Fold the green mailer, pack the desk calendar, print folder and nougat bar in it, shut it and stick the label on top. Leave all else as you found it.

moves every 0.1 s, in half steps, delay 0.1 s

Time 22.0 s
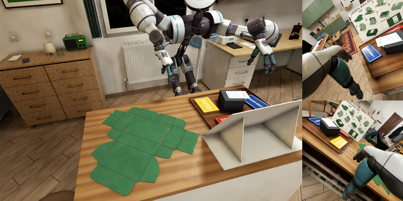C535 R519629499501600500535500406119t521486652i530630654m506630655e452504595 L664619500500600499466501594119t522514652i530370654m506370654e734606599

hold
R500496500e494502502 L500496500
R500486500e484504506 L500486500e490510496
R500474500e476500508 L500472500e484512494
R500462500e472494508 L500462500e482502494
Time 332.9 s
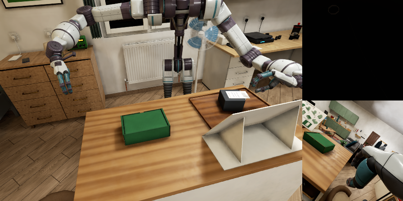C535 R380614445514594469540466415050t522523653i530593655m506593655e377544591 L640626452422562506562579495034t521469653i530415655m506414654e677624550

hold
L502500500
R498500500
hold
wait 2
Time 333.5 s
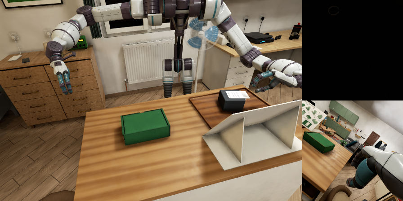C535 R380614445514594469540466415050t522523653i530593655m506593655e377544591 L640626452422562506562579495034t521469653i530415655m506414654e677624550

L500500500500494500500
L500498502500486498500
L500500506502476496500
L500498506500468496500
L500498508500462496500
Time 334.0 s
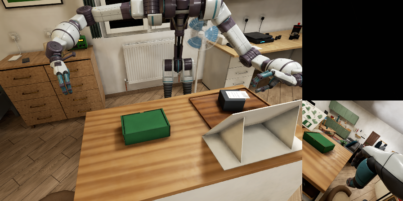C535 R380614444514594469540466415050t522523653i530593655m506593655e377544591 L640626452422563499563578502034t521469653i530415655m506414654e678626556

L500498506500460496500e503518584
L498500506500462496500
L498500506500464496500
R500498498 L498498504500470498500
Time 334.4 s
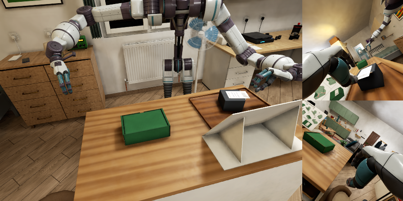C535 R380614445514594469540466415050t522523653i530593655m506593655e377544591 L640626452429566477563575521034t521469653i530415655m506414654e678630576

L500500504498480498500
L500500500498490500500
L500500500
hold
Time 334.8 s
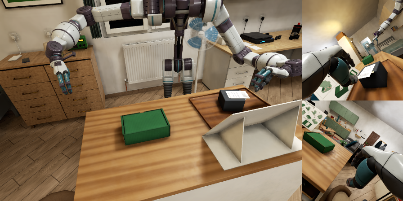C535 R380613445514594469540466415050t522523653i530593655m506593655e377544591 L640626452433567468561574529034t521469653i530415655m506414654e676631581

hold
L498504500500504500500
L496510498500510502500
L496514498500518502500
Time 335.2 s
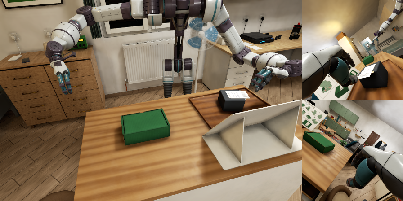C535 R380613444514594469540466415050t522523653i530593655m506593655e377544591 L640626453433567469561574528034t521469653i530415655m506414654e676631581

L494518498500522504500
L494518496500524504500
L492520496500524502500
L494518496500524502500
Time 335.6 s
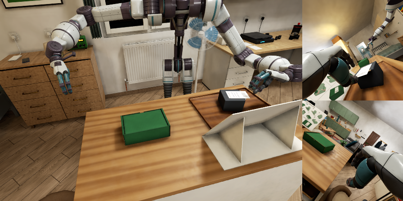C535 R380614444514594469540466415050t522523653i530593655m506593655e377544591 L639630452426565480562576517034t521469653i530415655m506414654e676631570

L494518498500524502500
L492518498500524502500
L492518498500524502500
L492520498500524502500
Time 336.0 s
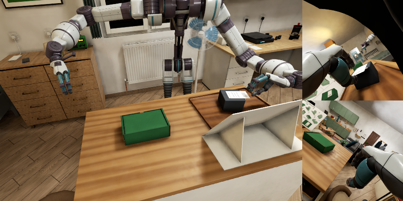C535 R380614444514594469540466415050t522523653i530593655m506593655e377544591 L637633453423563491563577507034t521469653i530415655m506414654e675630563

L492518498500522502500
L482514498500518502500
L472508500500512502500e492498480
L468504501
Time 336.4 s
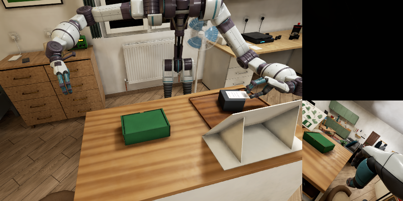C535 R380614444514594469540466415050t522523653i530593655m506593655e377544591 L634638453421561503561579497034t521469653i530415655m506414654e673629553

L472500504
L482502502
L494500500
hold
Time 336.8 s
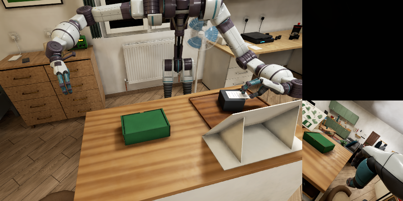C535 R380614445514594469540466415050t522523653i530593655m506593655e377544591 L629638453421561504561579496034t521469653i530415655m506414654e672630554

hold
Lt500499500i500502500m500501500
Lt500495500i500505500m500504500
Li500505500
Lt500496500i500505500m500504500
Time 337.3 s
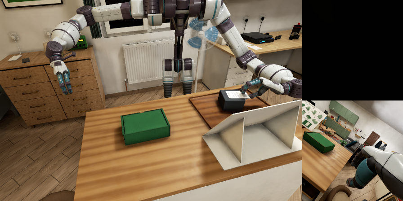C535 R380613444514594469540466415050t522523653i530593655m506593655e377544591 L629638453421561504561579496029t521466653i530418655m506417654e672630554

Lt500497500i500505500m500504500
Lt500497500i500505500m500504500
Lt500497500i500505500m500504500
Lt500496500i500505500m500504500
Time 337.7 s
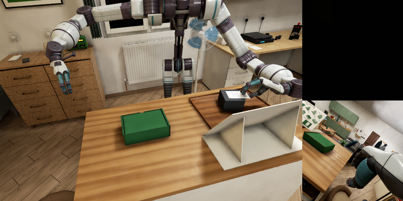C535 R380614444514594469540466415050t522523653i530593655m506593655e377544591 L629638453421561504561579496020t522463653i530423655m506421654e672630554

Lt500496500i500506500m500504500
Lt500496500i500506500m500504500
Lt500496500i500506500m500504500
Lt500496500i500506499m500504500
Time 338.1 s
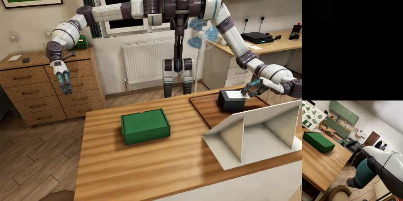C535 R380614444514594469540466415050t522523653i530593655m506593655e377544591 L629638453421561504561579496010t522458653i530430655m506426654e672630554

Lt500496500i500501499m500504500
Lt500495500m500505500
Lt500499500m500505500
Lt500494498i500506498m500502499
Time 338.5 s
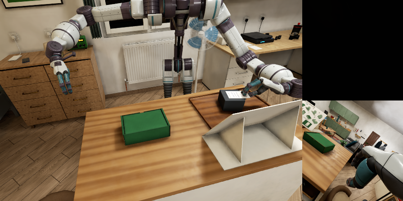C535 R380613444514594469540466415050t522523653i530593655m506593655e377544591 L630637453421561504561579496005t522456654i530431655m506431655e672630554

Lt501488496i500509497m500503498
Lt501491497i500507498m500502498
Li499507498m500503498
Li499508497
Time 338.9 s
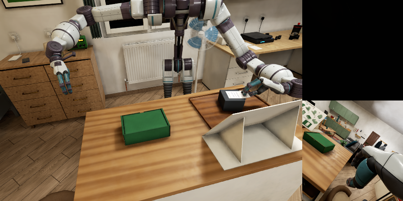C535 R380614445514594469539466415050t522523653i530593655m506593655e377544591 L629637453421561504561579496000t522452652i530432655m506431654e672630554

Lt501493498i499509497m500504498
Lt501492498
Lt501491497i500509496
Lt501490496i500510496
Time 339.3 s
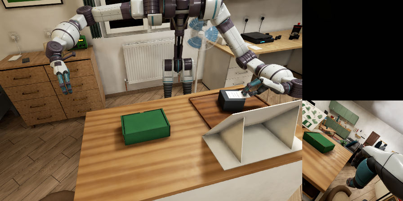C535 R380614445514594469540466415050t522523653i530593655m506593655e377544591 L629637453421561504561579496000t522452652i530433655m505431654e672630554

L500502500500500498500t501489496i500511496m501504498
L500498500m501505498
L500490500t501488496i499512495
L498482500i499512495
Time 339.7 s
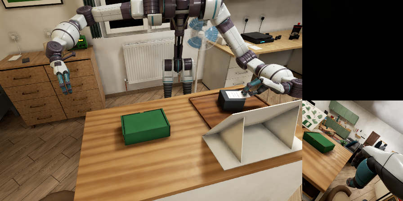C535 R380614444514594469539466415050t522523653i530593655m506593655e377544591 L629637453421561505561579496000t522451652i531433654m506432653e672629554

L494466500t501487496i499513495
L488450500t501487495m500504498
L480432502t501486495i499513495
L472422502t502484495i499513495m500506498
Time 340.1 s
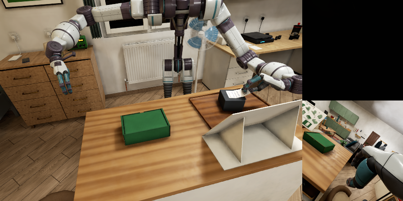C535 R380613444514594469540466415050t522523653i530593655m506593655e377544591 L627628453421562504562579496000t522450652i530435654m506433653e673629554

L470416502
L470416502t502482493i499514493m501507497e510488490
L476432502t502480492i498516493m501508496
L482452502
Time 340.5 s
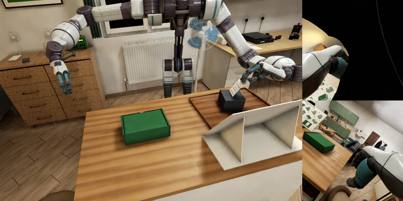C535 R380613444514594469539466415050t522523653i530593655m506593655e377544591 L622613453422562505562578496000t522450652i531436654m506433654e675627552

L490476502t503479492i499518493
hold
Lt504477490i501519491m500508496
hold
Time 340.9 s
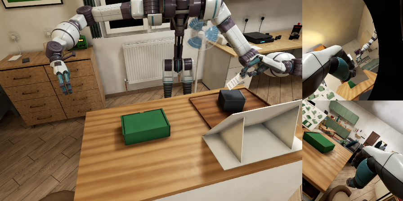C535 R380614444514594469540466415050t522523653i530593655m506593655e377544591 L619606454422562504562579496000t521450652i528436654m506433654e675626552

L498500498t505475489i502519490m500509496
L482502494500498500500
L462502487500496500500
L434504479500492500500i503521491
